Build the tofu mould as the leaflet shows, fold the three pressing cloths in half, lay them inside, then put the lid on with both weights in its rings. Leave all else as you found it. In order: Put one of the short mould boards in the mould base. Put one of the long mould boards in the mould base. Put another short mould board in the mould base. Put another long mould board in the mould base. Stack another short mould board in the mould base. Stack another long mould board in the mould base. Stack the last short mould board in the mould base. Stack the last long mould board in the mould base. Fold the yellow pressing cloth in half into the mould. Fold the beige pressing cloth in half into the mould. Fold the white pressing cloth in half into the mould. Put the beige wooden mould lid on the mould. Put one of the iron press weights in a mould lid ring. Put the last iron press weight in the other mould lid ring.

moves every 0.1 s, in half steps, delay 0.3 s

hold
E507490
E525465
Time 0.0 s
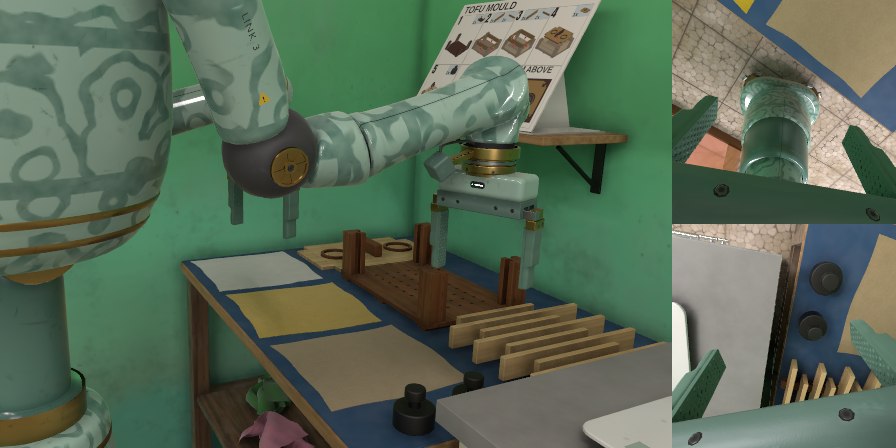C514 R545564441500600500426500567110e481522408 L471565500500600500575501434110e404522474

E548433
E565407
E569402
E557419
hold
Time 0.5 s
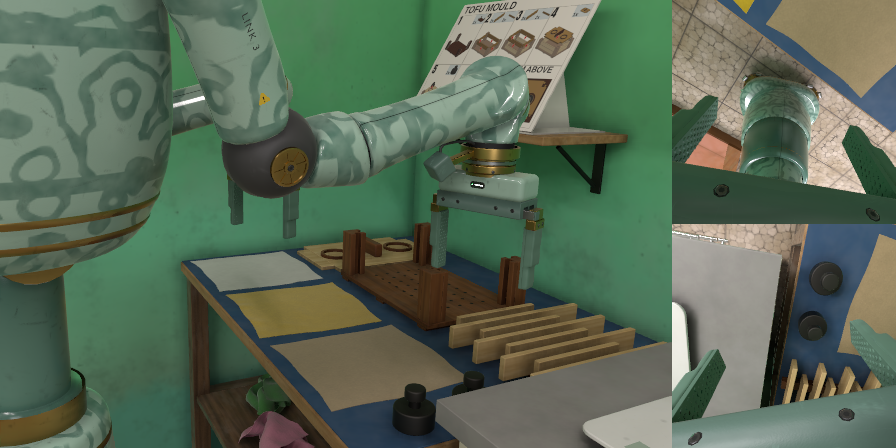C514 R545564441500600500426500567110e481522408 L471565500500600500575500434110e404522474

hold
hold
hold
hold
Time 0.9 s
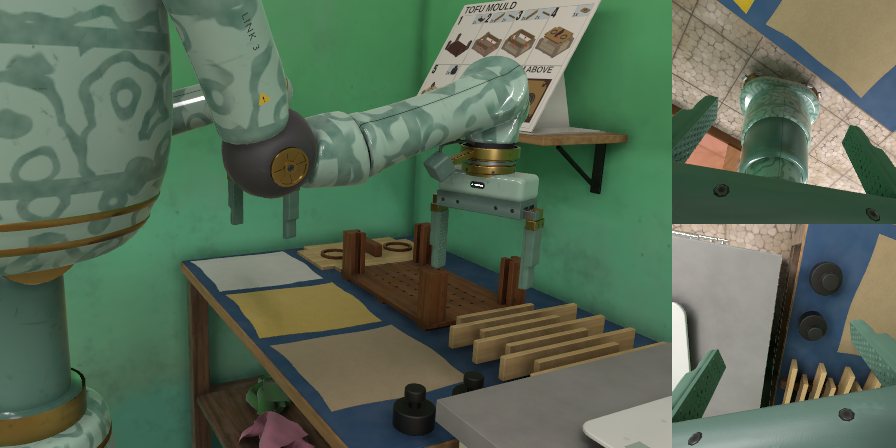C514 R545564441500600500426500567110e481522408 L471565500500600500575500434110e404522474

hold
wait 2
Le494498515
hold
hold
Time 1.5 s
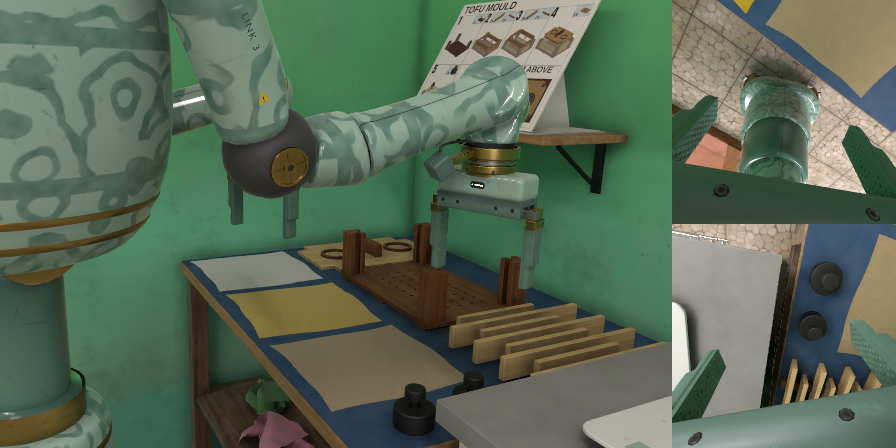C514 R545564441500600500426500567110e481522408 L471565500500600500575500434110e404522474

hold
R499498498 L499498498
hold
hold
hold
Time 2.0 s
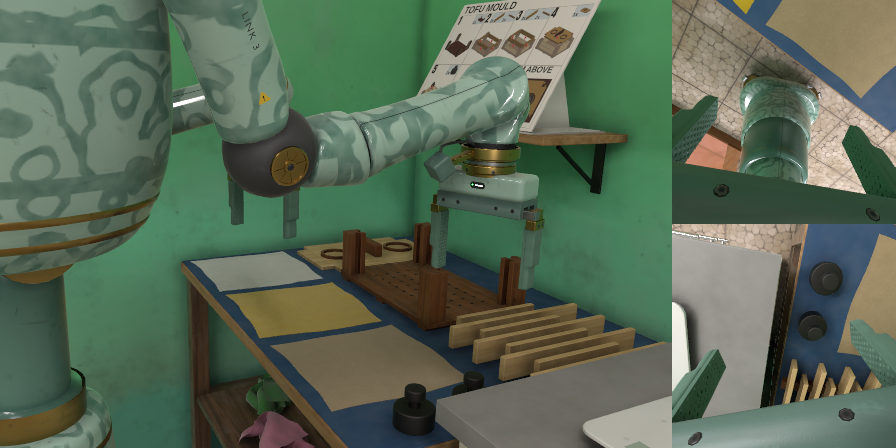C514 R545564441500600500426500567110e481522408 L471565500500600500575500434110e403522476

B500500507
B500500520
B500500537
B500500551
B500500562
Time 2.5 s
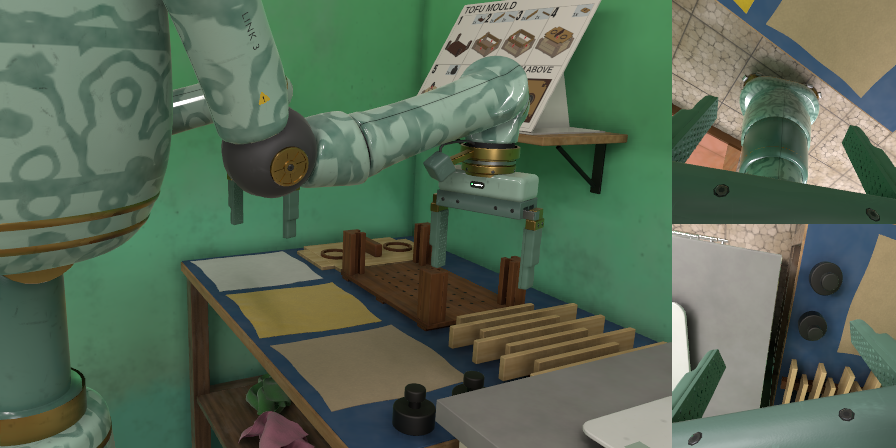C514 R544564443500600500425500566110e481522410 L470564501499600500576501435110e402522476

B500500570
B500500574
B500500575
B500500571
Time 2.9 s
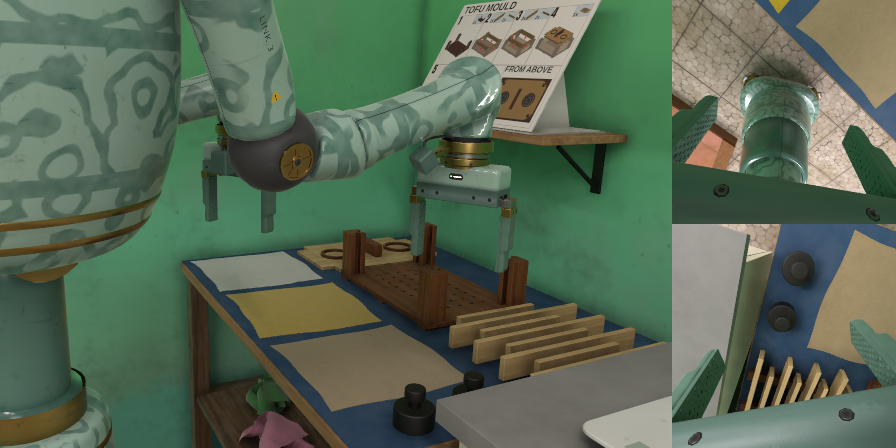C514 R540564459500600500417500556110e481522417 L458565507499600500584501445110e395522474

B500500564
B500500554
B500500541
B500500525
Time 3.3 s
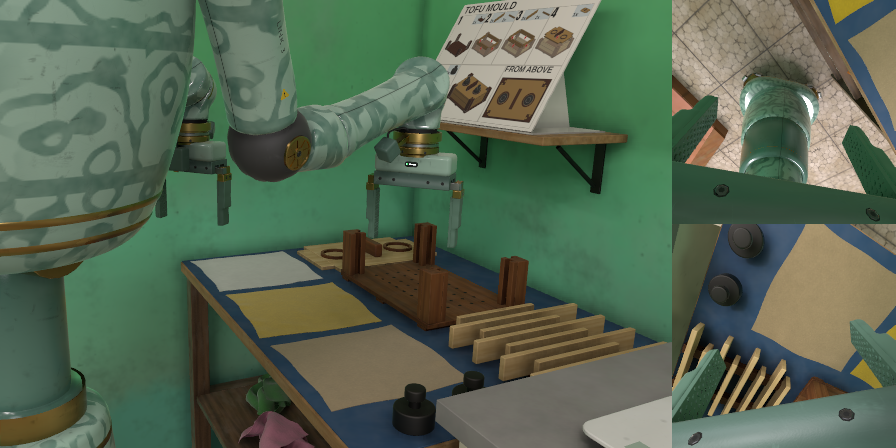C514 R527564485500600500407500537110e479522432 L438565515500600500593500464110e382522468

hold
B502501501
B505502499
B508502499
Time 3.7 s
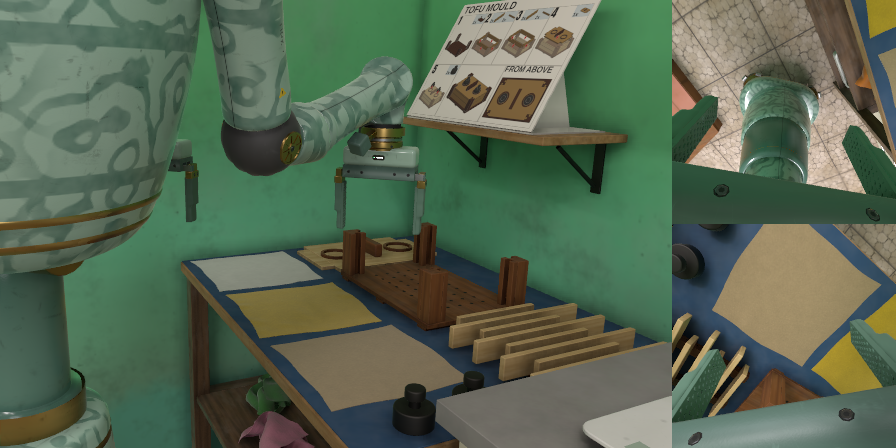C514 R517564498500600500403500525110e476522440 L425565517500600500597500476110e376522464

B510503500
B513504500
B516506500
B519506500
